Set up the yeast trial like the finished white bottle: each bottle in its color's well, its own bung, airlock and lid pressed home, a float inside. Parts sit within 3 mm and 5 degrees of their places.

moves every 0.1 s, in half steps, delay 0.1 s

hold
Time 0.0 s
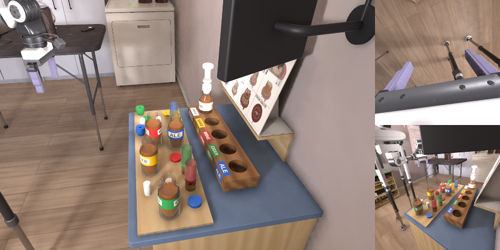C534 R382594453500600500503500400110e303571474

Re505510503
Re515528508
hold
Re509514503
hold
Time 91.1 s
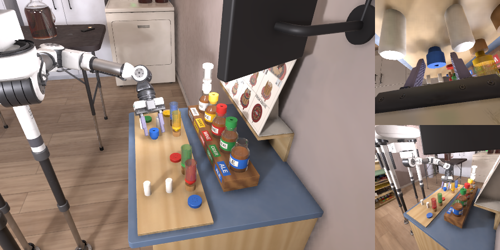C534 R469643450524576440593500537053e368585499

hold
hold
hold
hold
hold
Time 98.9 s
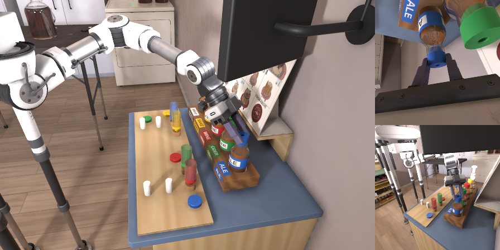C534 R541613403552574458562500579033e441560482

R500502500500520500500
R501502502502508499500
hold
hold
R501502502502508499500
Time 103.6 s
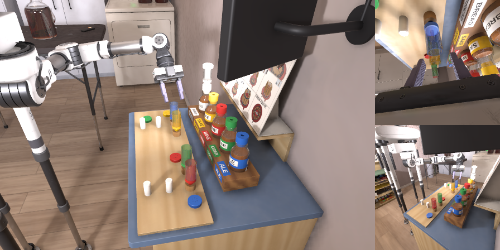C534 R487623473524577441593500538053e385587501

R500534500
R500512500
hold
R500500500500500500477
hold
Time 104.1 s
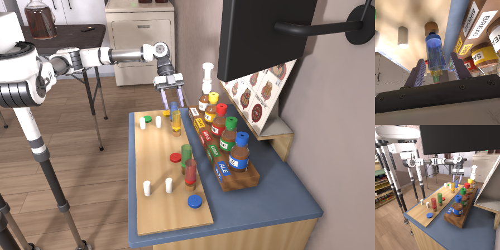C534 R487629473524577441593500538053e384589501

hold
hold
hold
hold
hold
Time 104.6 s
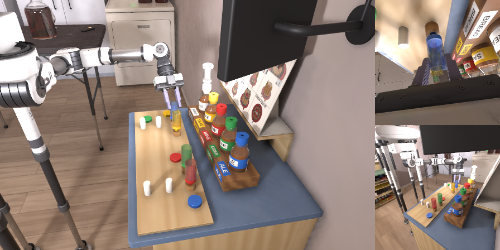C534 R487629473524577441593500538032e385589501

R501500502500500500496
hold
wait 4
R500482500
R500462500
R499438496
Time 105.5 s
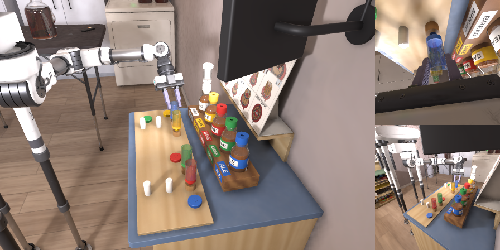C534 R487627473524577440593500538032e385588501

R499420490
R497408478500502500500
R496404461e505446503
R495412443499504498500
R493424427
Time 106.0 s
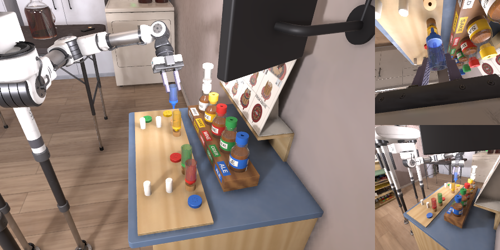C534 R487603467524577441593500537032e386574502

R491442413498504501500
R491458404498504501500
R493472397498506501500
R494480395e524472497
R505482396500504500500e538466494
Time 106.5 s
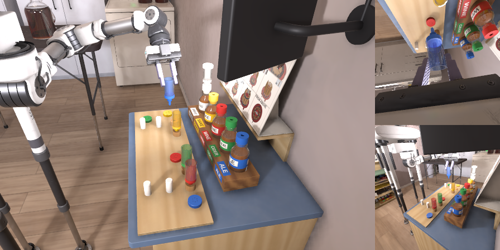C534 R485591442521577440594500533032e390567501

R516480398499506498500e556468491
R534480401497506499500
R551480408498506501500
R568480422500506500500
R580480435500504500500
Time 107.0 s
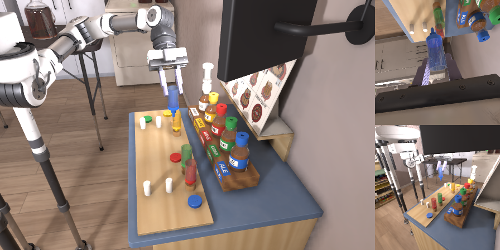C534 R493585416517577439596500528032e412558496

R591482448499504498500
R598484458499504498500
R600486466499504498500
R602490470499504498500
R600498472499504498500
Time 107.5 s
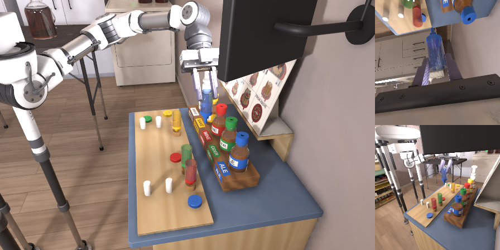C534 R519581403515577438597500523032e438556483

R595508474500504500500
R572522481
R543534491
R521524500
hold
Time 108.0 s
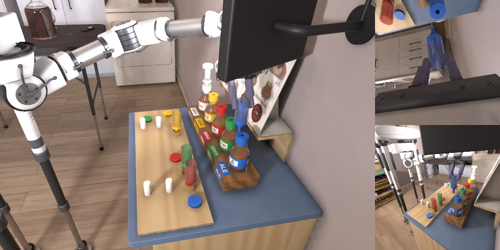C534 R538586398513577437598500521032e451559472

hold
R498500501
R501500502500500500504
R506500513
R514504523
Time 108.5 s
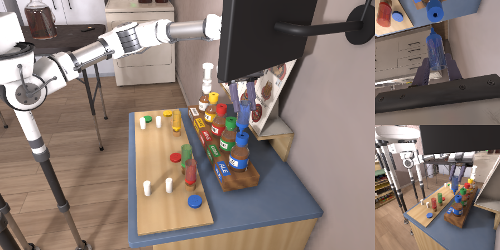C534 R538586398513577437598500521032e451559472

R514508523
R509514516
R504520507
R501526502
R500530500e497508505
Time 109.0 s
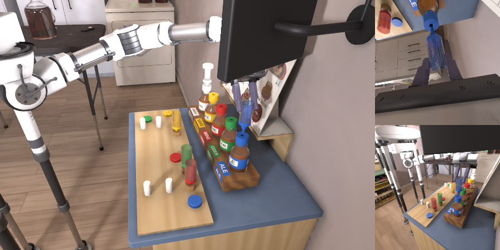C534 R541590403513577437598500521032e452562472

R501530502
R501528502
R500526500
R503528501502500499500
R503534501
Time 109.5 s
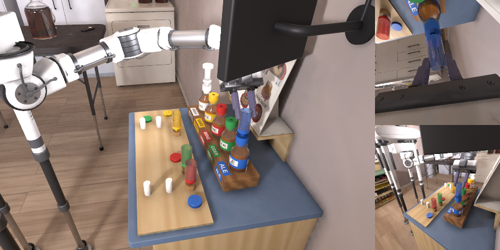C534 R541595403514576437598499521032e451564473

R503536501
hold
hold
R502518499503500501490
R499504498501500502516
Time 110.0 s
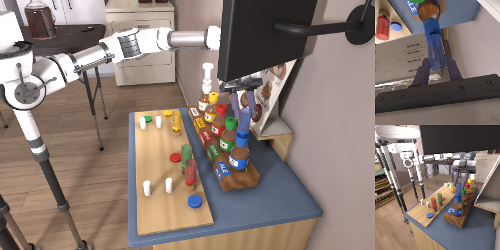C534 R540595403514576436598499521032e451564474

R499500498
hold
hold
hold
hold
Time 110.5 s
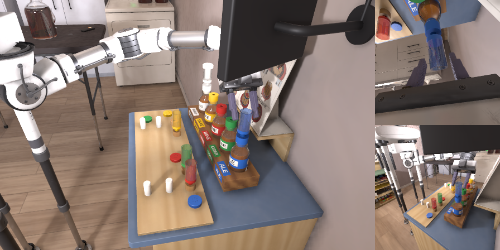C534 R540595402514576436598500521048e451564474

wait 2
R500468500
R496440501502500499504
R481434500509502501500
R465446501516504503500
R449468504525508505500
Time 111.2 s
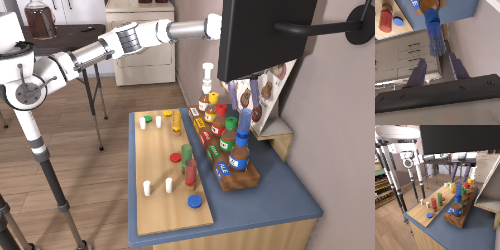C534 R538584402513579440598500520048e450555472

R435488506533508506500
R430502505535508506500
R428512506535510506500e479458500
R429522508535510506500e487486506
R431530507535508506500e496506508
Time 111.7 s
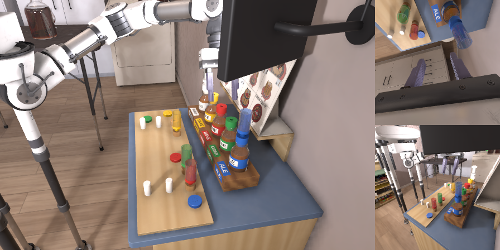C534 R520583404504594466599499512052e444544473

R435546506535508504500e494504506
R437560505532508502500
R447574506526506502500
R459586504521504502500
R473594502515504501500
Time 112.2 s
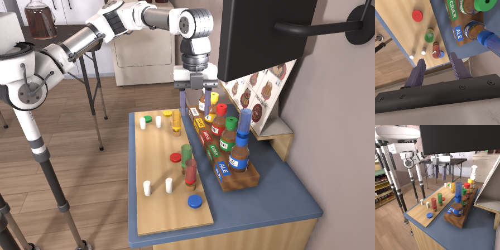C534 R503598406501600494600499505052e443545475

R482594502509504501500
R492580501504502501500
R496560501
R498534501
hold
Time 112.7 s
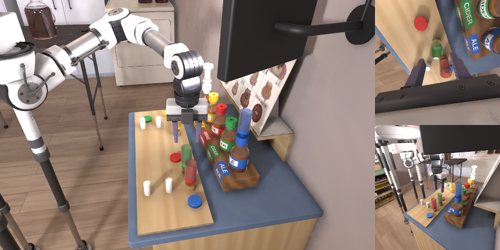C534 R499619406500600500600500503052e445551476

hold
hold
hold
R502516506
R503532510
R502548508
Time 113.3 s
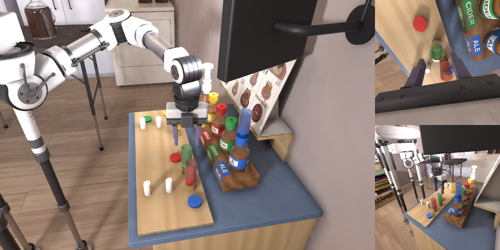C534 R500622407500600500600500503052e445553476

R501552502
R502534499
R500512500
hold
R500500500500500500478
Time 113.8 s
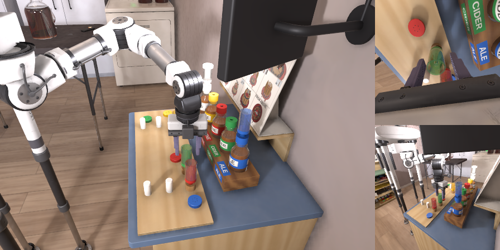C534 R500630407500600500600500503052e446556477

hold
hold
hold
hold
hold
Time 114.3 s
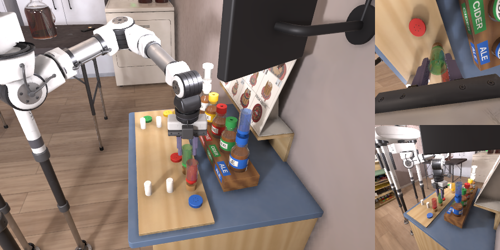C534 R500630407500600500600500503033e446556476

hold
R500500500500500500496
hold
hold
hold
R500482500
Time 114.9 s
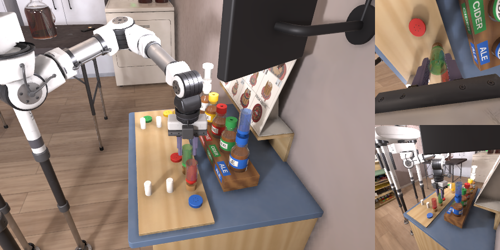C534 R500630407500600500600500503033e446556476

R500462500
R500438500
R500420500
R501404502
R501398508e489474499
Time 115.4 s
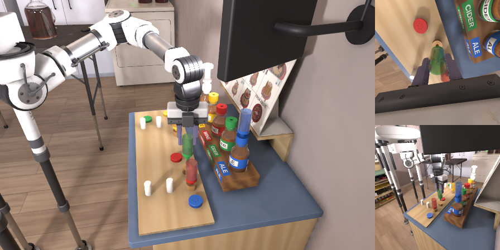C534 R500615407500600500600500503033e443548476

R508402525500502500500e490494507
R518412543500504500500e486492509
R530428562500506500500
R542440573500508500500
R555444567501510502500
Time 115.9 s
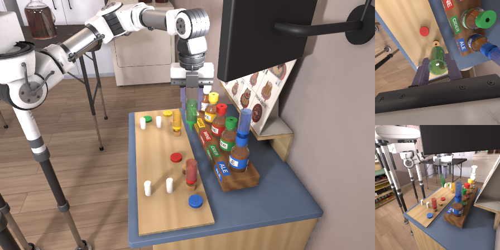C534 R505591418500600500600500499033e439545478

R567444552503510501500
R581444529502510499500
R587446510499510498500
R582458495501510497500
R573478485502508499500e548486432
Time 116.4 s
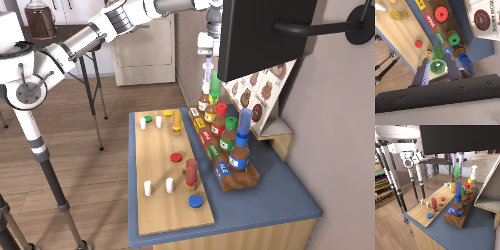C534 R525576428500600499599500490033e450541465

R554516485e534500456
R534548489501502497500
R518564496
R506560498
R500536500
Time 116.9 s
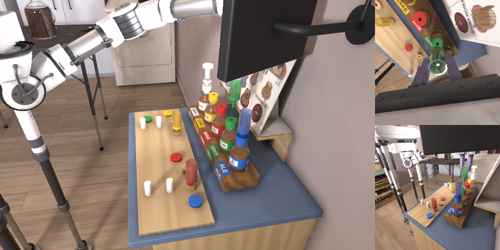C534 R536585426500600500599500487033e456545461

hold
hold
hold
R499508498500500500504
R497518497
R497524499
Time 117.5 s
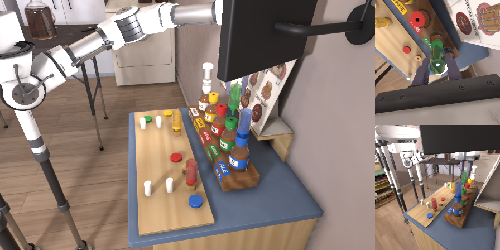C534 R535589425500600500599500486033e455547462

R500526500
R500530500
R500530500
R502528499
R500526500
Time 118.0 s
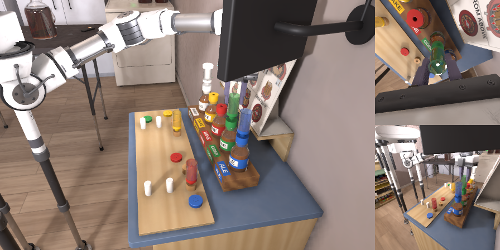C534 R535596425500600500599500486033e456550464

R500530500
R503536501
R503536501
hold
hold
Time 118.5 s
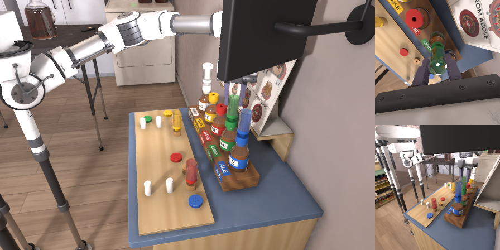C534 R535596425501600500599499486032e456551464

R502518499501500502490
R500502500501500502515
R500498500
hold
hold
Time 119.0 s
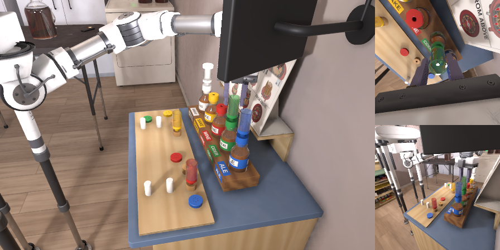C534 R535596425500600500599500487047e456550464

hold
hold
R500468500
R496438501500502500504
R480434502502504499500
R460450506504506501500
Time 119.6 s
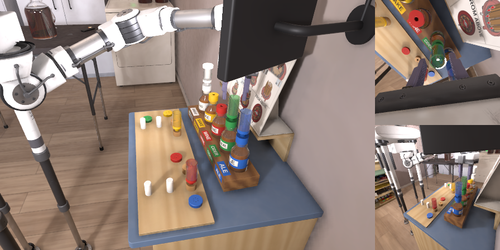C534 R534588425500600500599500485047e454545463

R435474512508510499500
R414498515510514497500
R406518515510516497500
R406530513510518499500
R410540501512520498500
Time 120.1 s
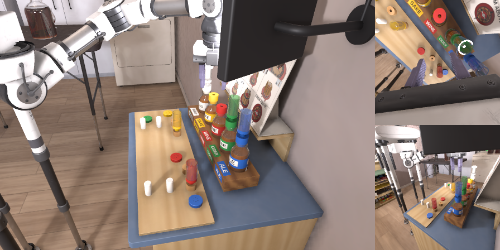C534 R514585429503600508597499474051e439541476

R416546487514520498500
R434550464513522496500
R457552442513522494500
R484548423513520494500
R504544413511520496500
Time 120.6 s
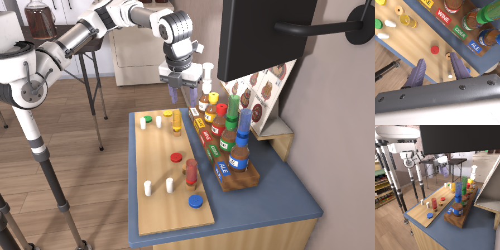C534 R497597422509598518590499457051e435541480

R517542409510518497500e576520442
R522542409509516495500e580538441
R525546412506516494500e572536437
R523552421506514494500e560524437
R515554443505510494500e542520453
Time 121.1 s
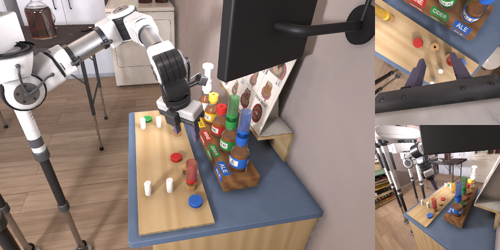C534 R502610395518595526581500441051e457548460

R509548468503506497500e527522473
R505530488e513518489
Re503508501
R500500500
hold
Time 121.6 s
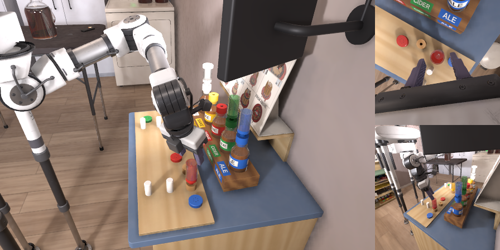C534 R503619389521594527579500438051e461551456

R501500502
R504506507
R507514510
R506524506
R503530503
R500538500
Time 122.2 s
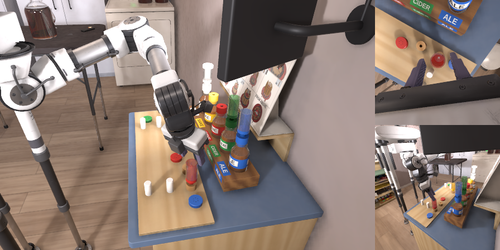C534 R504622391521594527579500438051e461554457

R500542500
R500528500
hold
hold
R500498500500500500478
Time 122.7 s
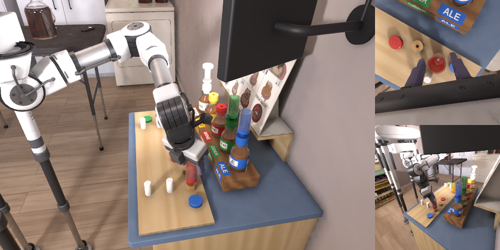C534 R504629391521594527579500438051e462556457

R500500500
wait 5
R500500500500500500496
hold
hold
R500484500
